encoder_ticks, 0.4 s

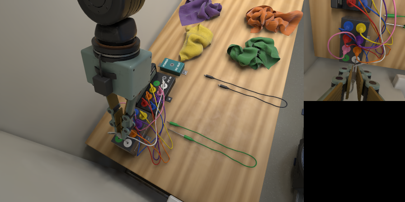R joints -19 65 49 26 60 -84, 1033 484 172, 1 40 -91, -100 -1 -2, 10. Torso joints 183. Base. Camera 825 552 615, 34 -36 -87, -87 -47 -14
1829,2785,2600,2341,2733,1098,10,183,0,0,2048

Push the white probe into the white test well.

1828,2788,2599,2336,2730,1100,0,183,0,0,2048
